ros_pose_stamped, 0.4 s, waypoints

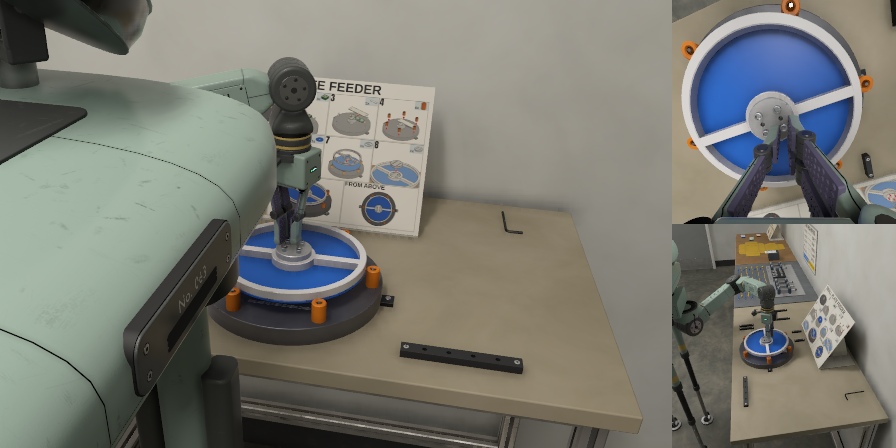R 641 -90 101, 0 0 -100, 35 94 0, 9. Base. Camera -261 -306 589, 88 14 -45, 17 -98 4
pose: {position: {x: 0.6414, y: -0.0896, z: 0.1013}, orientation: {x: -0.176, y: -0.984, z: 0.002, w: 0.001}}
gripper: {position: 0.0087}
base: {forward: 0.0000, left: 0.0000, turn_left: 0.000}

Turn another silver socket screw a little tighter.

pose: {position: {x: 0.6414, y: -0.0895, z: 0.1013}, orientation: {x: -0.176, y: -0.984, z: 0.001, w: 0.001}}
gripper: {position: 0.0237}
base: {forward: 0.0002, left: 0.0000, turn_left: 0.000}
